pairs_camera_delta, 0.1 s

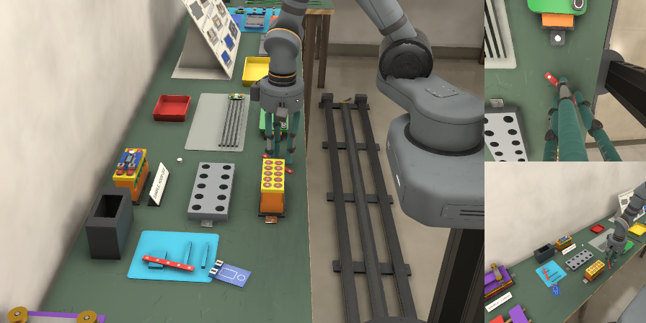R 89 -13 1395, 0 85 53, 77 -34 54, 34. Base. Camera 762, 0 -84 -54

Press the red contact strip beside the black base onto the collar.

position x=+0 y=+8 z=+6 rotation rx=+0.0 ry=+0.1 rz=+0.1 | base forward=+0 left=+0 turn_left=+0.0
